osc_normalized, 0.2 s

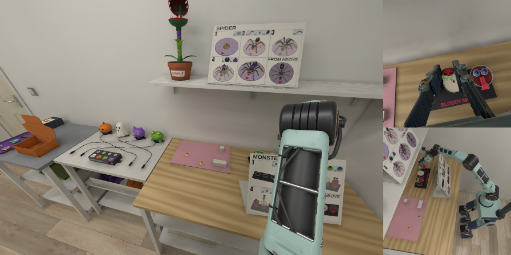R 694 -355 242, 64 -9 -77, -10 -99 4, 27. Base. Head 5 31. Camera 10 142 697, 85 7 -52, 9 -100 0

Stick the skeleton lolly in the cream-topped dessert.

[-0.006, -0.021, -0.015, 0.000, 0.000, 0.000, 0.72, 0.000, 0.000, 0.000, 0.000, 0.000]
